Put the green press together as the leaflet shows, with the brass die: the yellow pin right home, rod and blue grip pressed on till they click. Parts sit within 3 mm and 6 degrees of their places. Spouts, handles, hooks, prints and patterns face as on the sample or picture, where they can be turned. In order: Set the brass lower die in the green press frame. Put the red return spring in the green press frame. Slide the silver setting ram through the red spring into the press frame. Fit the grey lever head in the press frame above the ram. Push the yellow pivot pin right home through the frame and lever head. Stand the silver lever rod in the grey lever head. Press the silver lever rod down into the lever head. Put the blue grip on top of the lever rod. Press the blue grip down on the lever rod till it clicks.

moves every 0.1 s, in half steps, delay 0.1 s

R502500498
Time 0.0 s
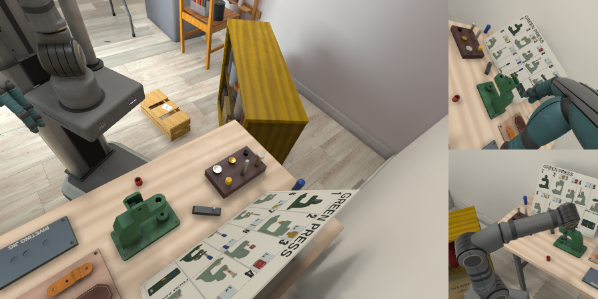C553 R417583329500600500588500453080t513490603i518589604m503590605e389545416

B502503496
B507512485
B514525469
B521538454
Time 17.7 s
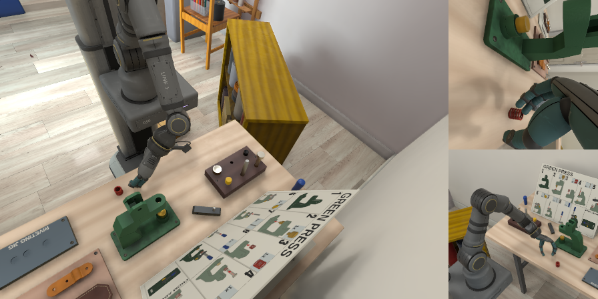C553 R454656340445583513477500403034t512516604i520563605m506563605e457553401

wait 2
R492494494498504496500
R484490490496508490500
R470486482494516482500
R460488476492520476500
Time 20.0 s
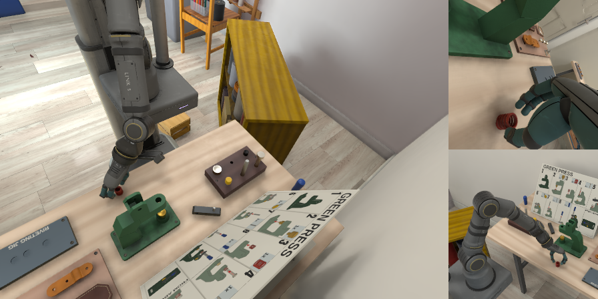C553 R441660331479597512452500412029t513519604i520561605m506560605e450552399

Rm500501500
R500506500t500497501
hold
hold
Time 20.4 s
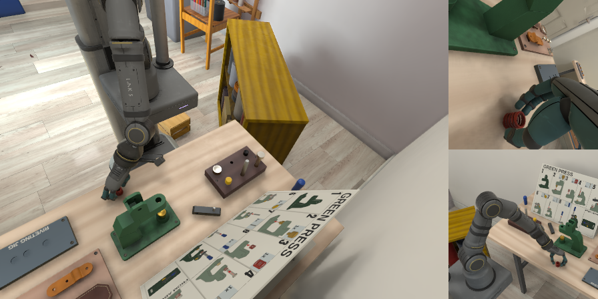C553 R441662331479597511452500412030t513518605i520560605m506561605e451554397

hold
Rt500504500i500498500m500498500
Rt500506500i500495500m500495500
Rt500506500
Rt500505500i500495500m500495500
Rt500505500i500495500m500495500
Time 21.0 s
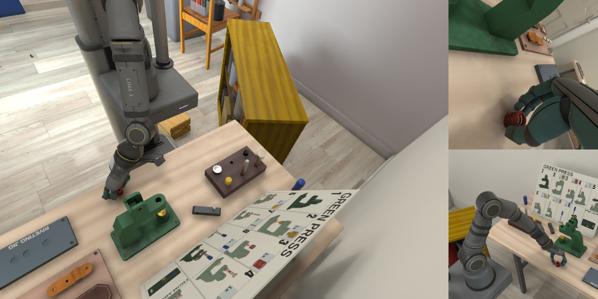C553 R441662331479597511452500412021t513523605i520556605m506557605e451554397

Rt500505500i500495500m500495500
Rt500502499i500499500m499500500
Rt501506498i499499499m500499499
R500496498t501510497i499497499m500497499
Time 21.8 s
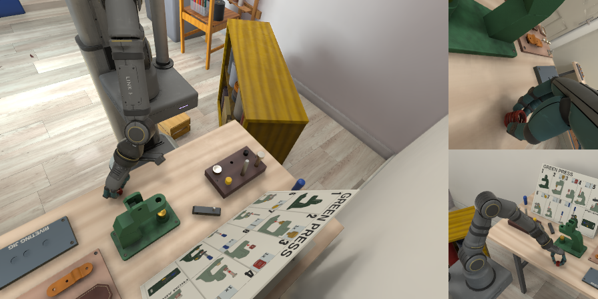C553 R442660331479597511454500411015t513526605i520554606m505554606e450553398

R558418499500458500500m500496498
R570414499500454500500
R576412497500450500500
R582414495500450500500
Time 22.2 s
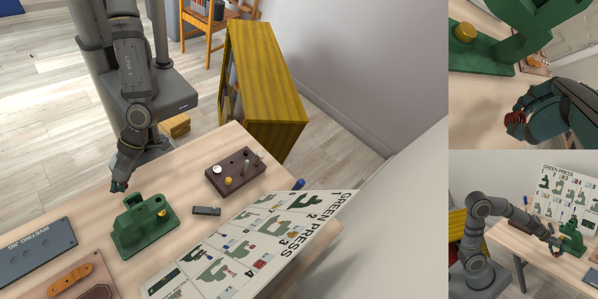C553 R449649331477597507472500404015t513526604i521553606m506553605e447548408

R584416489500450500500
R586420479500450500500
R584428465500448500500
R581436451500448500500
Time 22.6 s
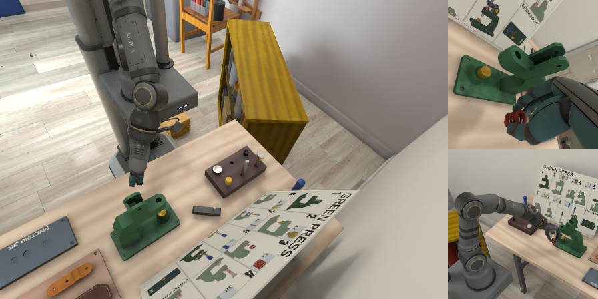C553 R462636329476597500498500400015t513526604i521553606m506553605e446546415

R571452433500450500500
R559468423500454500500
R541486424500460500500
R525500436500468500500
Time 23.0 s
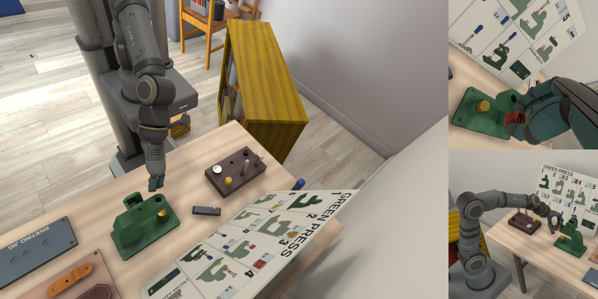C553 R473627320476597494524500403015t513526604i521553606m506553605e446547412

R511504458
hold
hold
hold
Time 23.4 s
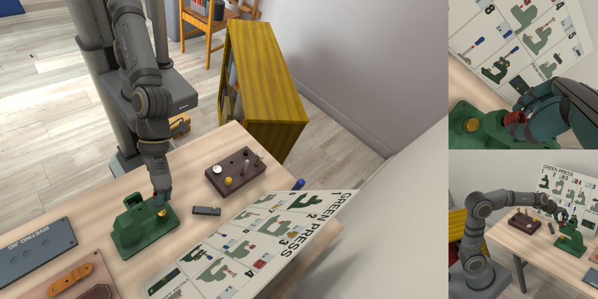C553 R477627312477597491537500407015t513526604i521553606m506554605e447549406

hold
R496504500498500494500
R496506502496500490500
R496508502494500490500t502508498
R498510502496498492500
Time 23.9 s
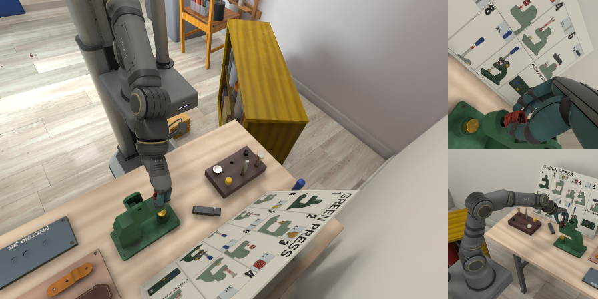C553 R476628312479597490538499407015t513526604i521553606m506554605e447549406

R498512500
R498512500
hold
hold
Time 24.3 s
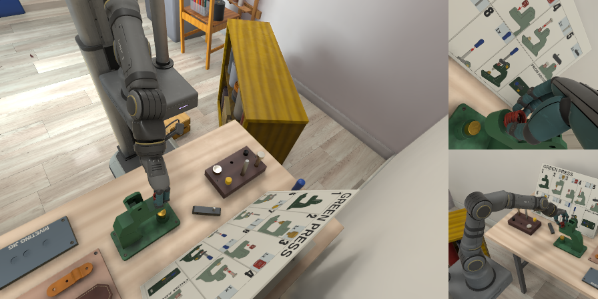C553 R476630312483598488538496408015t514526605i521553606m506553605e446549406

hold
R500504498t500506499i499497499m500498500
Rt500502500i500499500m500499500
Rt500499500i500501500m500501500
R500502498t500499500
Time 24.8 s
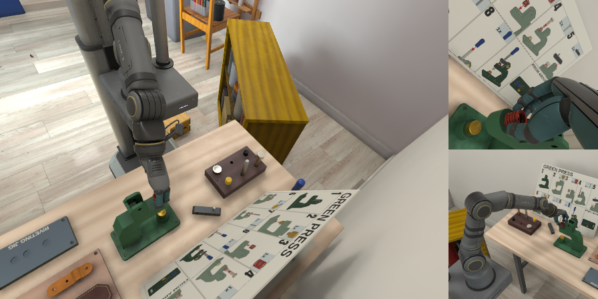C553 R476630312483598488538496408015t513525605i520553606m506554605e446549406

R500500500t500498500i500502500m500502500
R500494500t501498500i500503500m500503500
R500482500t500494500i500506500m500506500
R502468500t500491500i500510500m500509500
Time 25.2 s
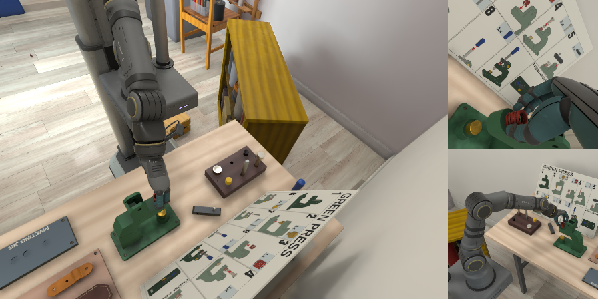C553 R476630312483598488538496408020t513523605i521555606m506556605e446549406

R512468506500500498500m500507500
R528476516502498498500
R556490531504494496500i499501500
R581500547504492496500
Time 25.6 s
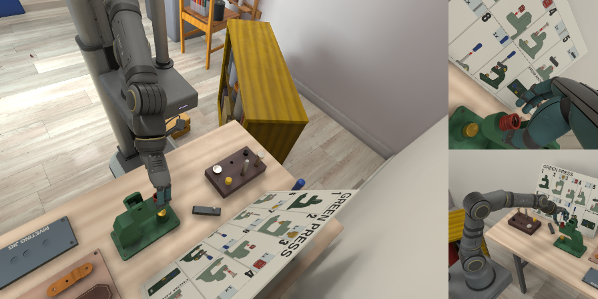C553 R478625314484598489539496408037t513515605i521565606m506564605e446548408

R603506559506490494500
R615510567506488492500
R621514571506488492500
R621516573506486492500
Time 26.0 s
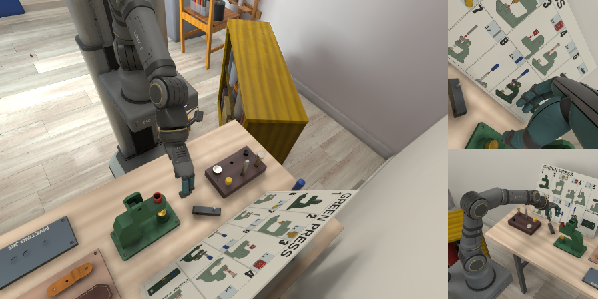C553 R491626321487599490543497410038t513514605i520565606m506565605e448548410

R623518576506486492500
R621520575508486492500
R621520577508486492500
R621520579508486492500
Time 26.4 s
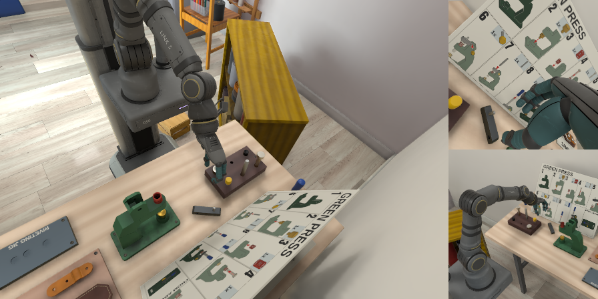C553 R510629333491599493549498413038t513514605i520565606m506565605e452548410

R619520579506486492500
R619518579506488492500
R617518577506488492500e542518485
R613516573506488492500
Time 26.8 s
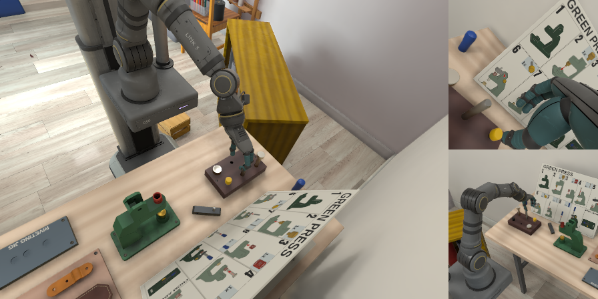C553 R529632345495600496555499416038t513514605i520565606m506565605e458550409

R595518561506490492500
R575520549504492494500
R546530531504494496500
R524540516
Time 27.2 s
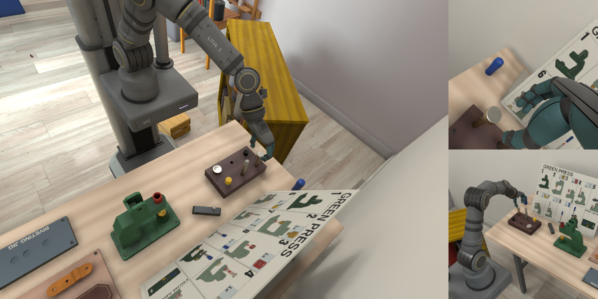C553 R545635356499600499559500419038t513514605i520565606m506565605e464553407

R508544504
R502542500
R500528500
hold
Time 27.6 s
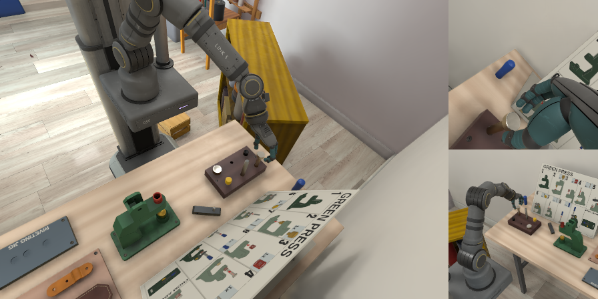C553 R548641358500600500561500421038t513514605i520565606m506565605e468555406

hold
hold
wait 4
R498498496
hold
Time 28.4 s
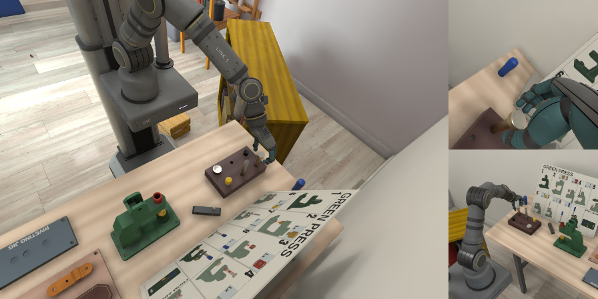C553 R548643358500600500561500421038t513514605i520565606m506565605e469556406

hold
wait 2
Rt500506500i500494500m500495500
hold
Rt499506500i500494500m500495500
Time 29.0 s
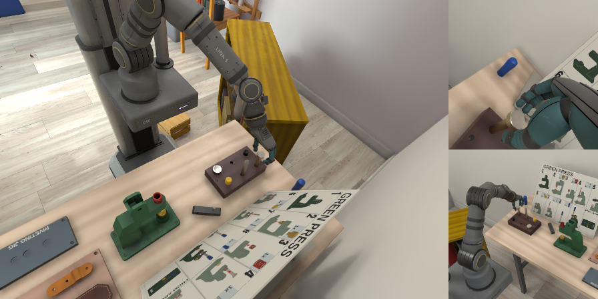C553 R548643358500600500561500421035t513515605i520563606m506564605e469556406

Rt499505500i500494500m500495500
Rt500505500i500494500m500495500
Rt500505500i500494500m500495500
Rt500500499i500499499m500495500
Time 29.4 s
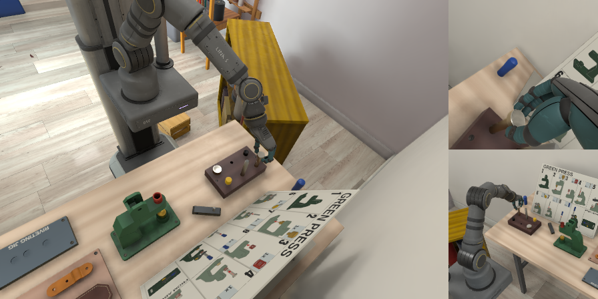C553 R548643358500600500561500421022t512522605i520556606m506557605e469556406

Rt500504499i500497499m500499500
Rt501509498i500495499m500499499
Rt501514497i499493499m499497498
R500490500t501511498i499494499
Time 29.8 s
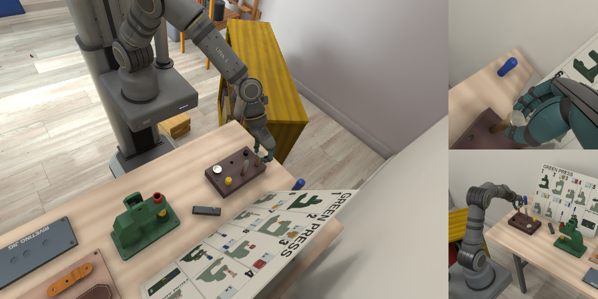C553 R548643358500600500561500421020t512522605i521555606m506555605e469556406

R500474500i499494498
R500456500
R498444498t501510497
R494432498500502500500
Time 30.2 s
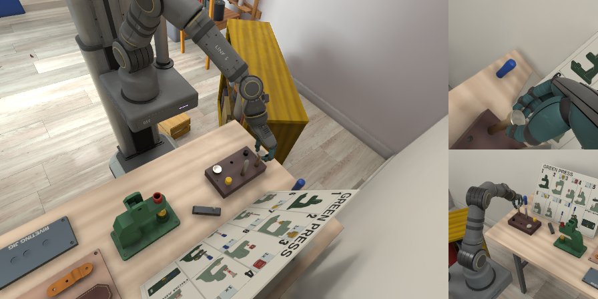C553 R548639358500600500561500420019t512523605i521554606m505555605e467554406

R486416496500504500500t502511497i499493498
R470400492500506500500t502512497m500495498
R452390485500508500500
R432388479500510500500i498492498
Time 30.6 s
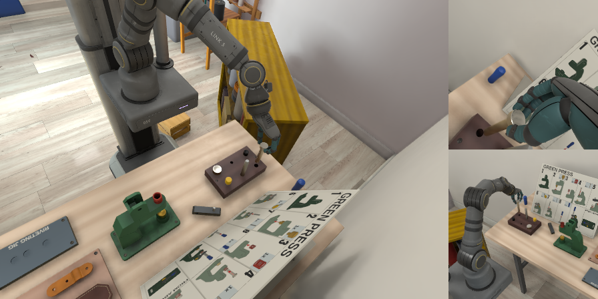C553 R547629357500600500559500420019t512523605i521554606m505555605e463552408

R416394471500512500500
R404408461500512500500
R395422451500510500500
R389438441500510500500
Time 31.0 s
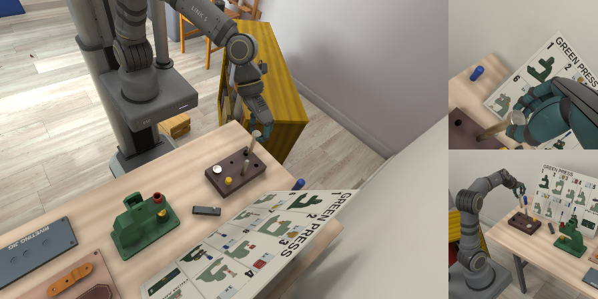C553 R535612354500600500555499416019t513523605i520554606m505555605e454547415

R383454435500510502500
R381470427500512502500
R381482421500512502500
R381492417500512500500
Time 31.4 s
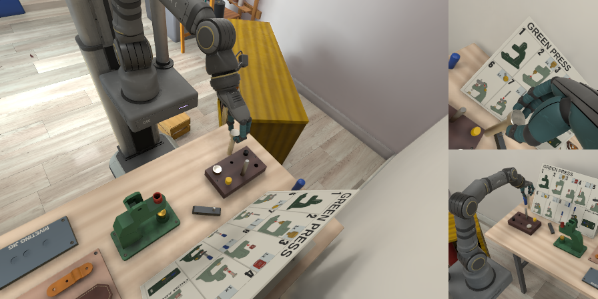C553 R518604344500600499550499414019t513523605i520554606m505555605e448545420

R381496413500512500500
R383500411500512500500
R383500409500512500500
R387500411500510500500
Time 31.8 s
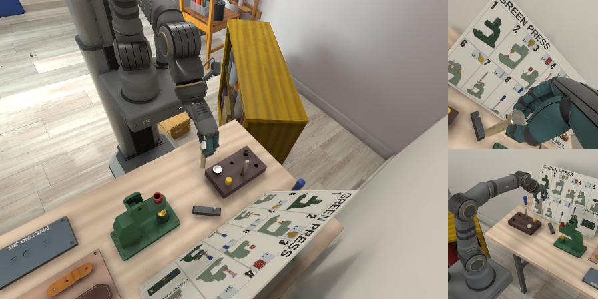C553 R500603331500600500545500410019t513523605i520554606m505555605e445545420

R389498413500510500500
R403498423500508502500
R421498439500508502500
R446500459
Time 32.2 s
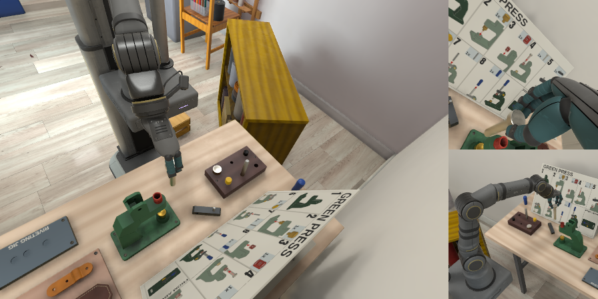C553 R481603316500600500539500408019t513523605i520554606m505555605e444547412

R468500476
hold
hold
Rt500512497m501496499
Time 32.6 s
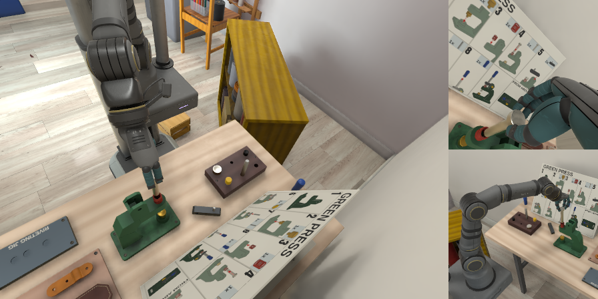C553 R476603312499600500538500407019t513523605i520554606m505555605e444547411

R500498500
hold
hold
hold
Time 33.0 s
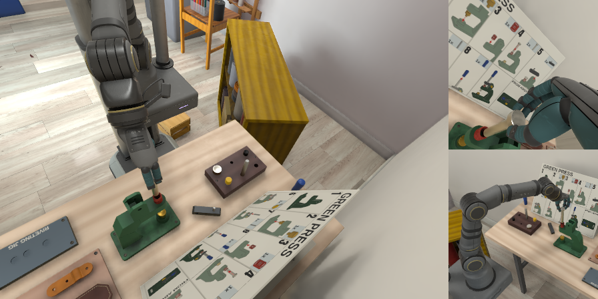C553 R476603312499600500538500407019t511523605i520554606m506555605e444547411

Rt503512497
R502500500
hold
hold
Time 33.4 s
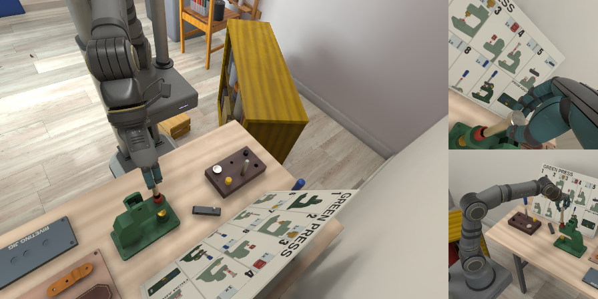C553 R476603312499600500538500407019t512523605i520554606m506555605e444547411

R500498500
hold
hold
R498504498498500498500
R498510498498500496500
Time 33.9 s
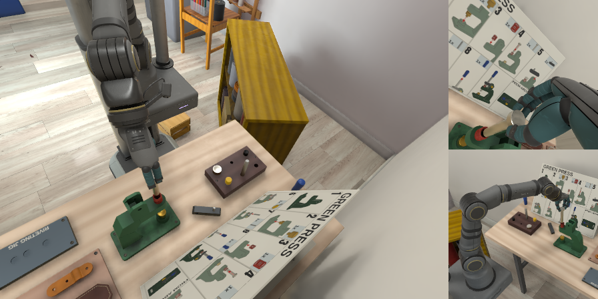C553 R476603312500600500538500407019t512523605i520554606m506555605e444547411

R498516498
R498518498498500498500
R500524500
R500530500
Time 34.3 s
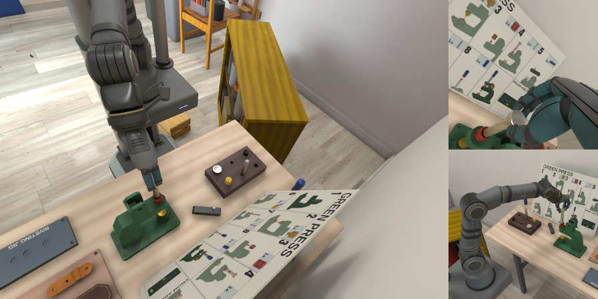C553 R476606312501600498538498407019t512523605i520554606m506555605e444547411

R500534500
R500534500
R500536500
R500538500
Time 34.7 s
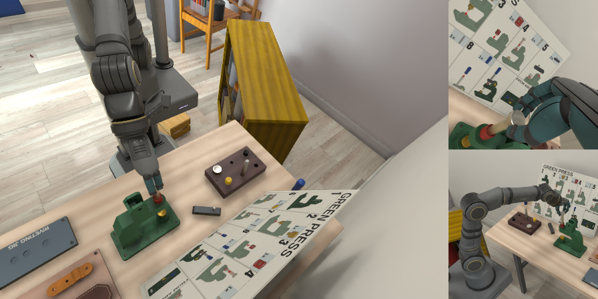C553 R476611312501600498538498407019t512523605i520554606m506555605e444547410

R500544500
R500550500
R500554500
R500554500
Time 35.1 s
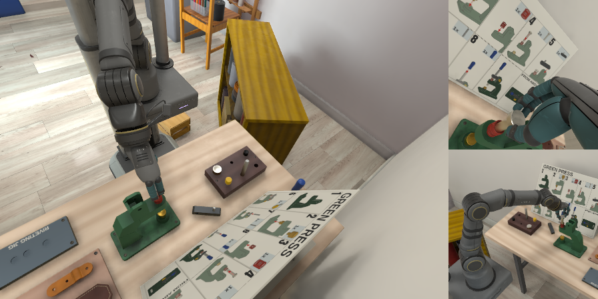C553 R476619312501600498538498407019t512523605i520554606m506555605e444548408

R500548500
R500538500t503513496
hold
R500510498
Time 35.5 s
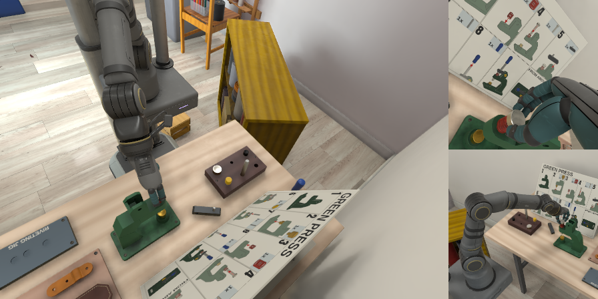C553 R476625312501600498538498407019t513523605i520554606m506555605e444549406

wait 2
R500500500
hold
Rt502509498i499493498m499496499
R500502500t501503500i500498500m500499500
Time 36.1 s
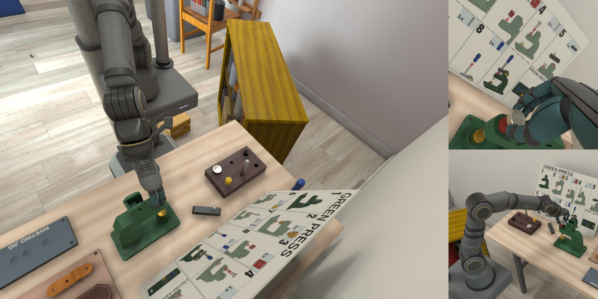C553 R476626312501600498538498407019t513523604i520554606m506555605e444549406

Rt500499500i500501500m500501500
Rt500499500i500502500m501502500
R500500500t500499500i500502500m500502500
Rt500498500i500502500m500503500
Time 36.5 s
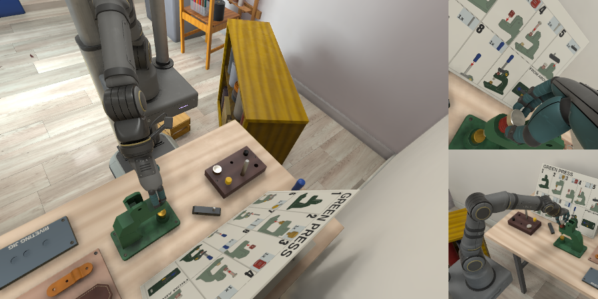C553 R476626312501600498538498407022t513521605i521556606m506556605e444549406

R500494498t500495500i499506500m500505500
R500484498
R506476500500502502500t500497500i500504499
R522480502500506506500i500501499
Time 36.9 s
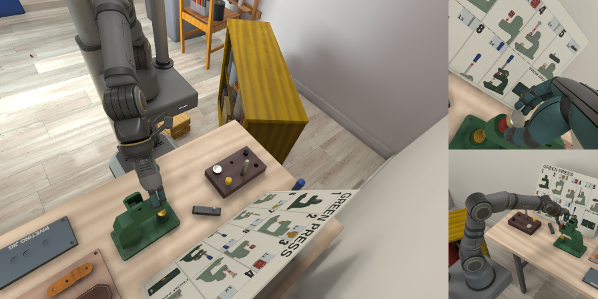C553 R476625312501600498538498407031t513518605i520561606m506561605e444549406

R542494507498510514500
R568516511498518522500m499500500
R588534515496524530500
R598552513496530534500e582526477
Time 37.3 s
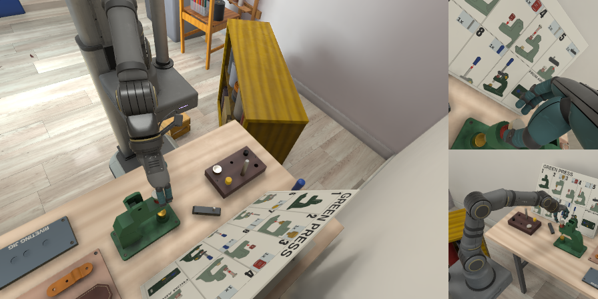C553 R481624313496600498534500406033t513517605i520562605m506562605e448549407

R598564511494532536500
R588580509492532538500
R580592507490532538500
R576596509490532538500
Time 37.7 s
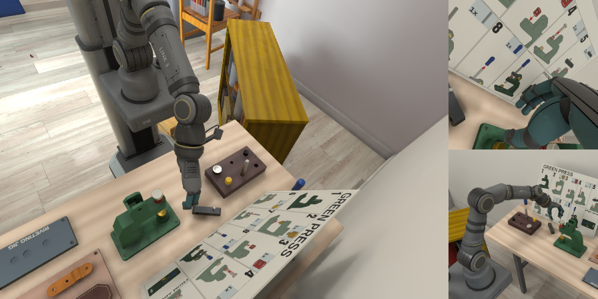C553 R496635316474597499516503401033t513517605i520562605m505562605e466556401

R572594511492530536500
R562578511494526530500
R548562511496520524500
R530538506
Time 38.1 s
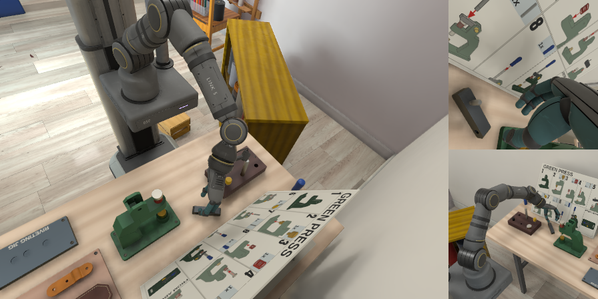C553 R505647317458591500501501400033t513517605i520562605m505562605e478567398

R514520502498506508500
hold
R500502500
hold
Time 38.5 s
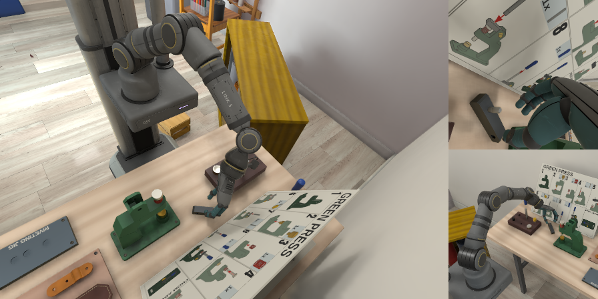C553 R509652318452588501496499400033t513517605i520562605m505562605e484573396

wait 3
R498498498
hold
hold
R498514498502502500500
R498528498
R498548498
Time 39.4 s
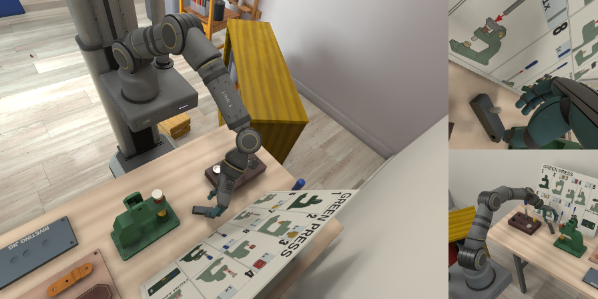C553 R509652318452588501496499400033t513517605i520562605m505562605e484574396

R500556500
R500552500
R500544500
R500528500
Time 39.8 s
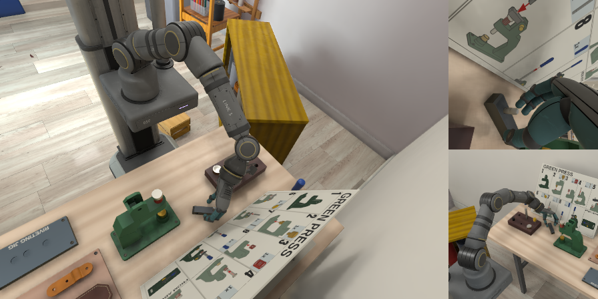C553 R509660318452588503495500400033t513517605i520562605m505562605e486578395

hold
hold
hold
hold
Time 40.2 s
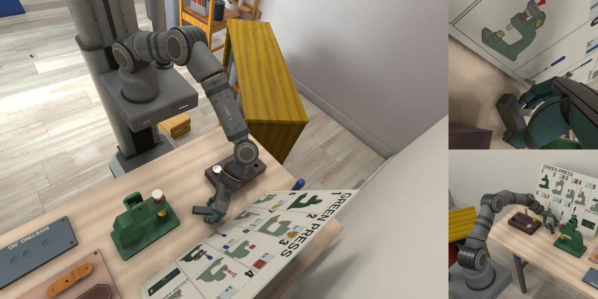C553 R509664318452588502495500400033t513517605i520562605m505562605e487580394

Rt500506500i500495500m500495500
hold
Rt500506500i500495500m500495500
Rt500505500i500495500m500494500
Rt500505500i500495500m500495500
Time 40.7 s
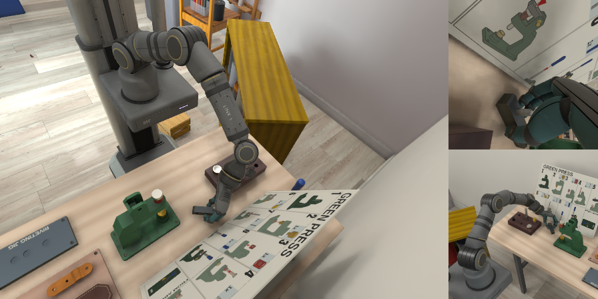C553 R509664318452588502495500400020t513523605i520556605m505555606e487580394

Rt500505500i500495500m500494500
Rt500500499i500495500m500499499
Rt500511497i499496499m500495498
Rt502521493i499493497m500491496
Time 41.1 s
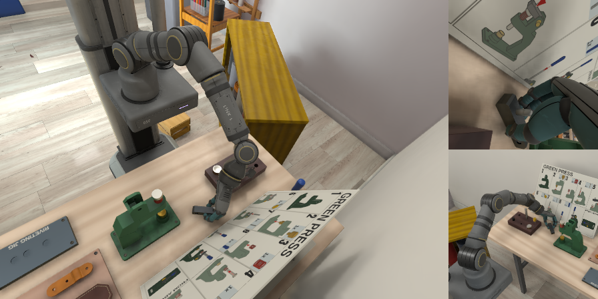C553 R509663318452588502495500400017t513523605i520552606m505553606e487580394

Rt503528488i498490495m499488494
R498496498t503526489i498489495m499488494
R498488498i498488496m499487494
R498476498i499487496
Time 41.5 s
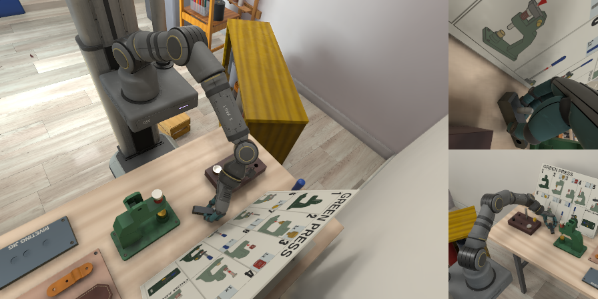C553 R509663318452588502495500400013t514527604i519554605m504553605e487579394

R498460500
R500460500
R500468500
hold
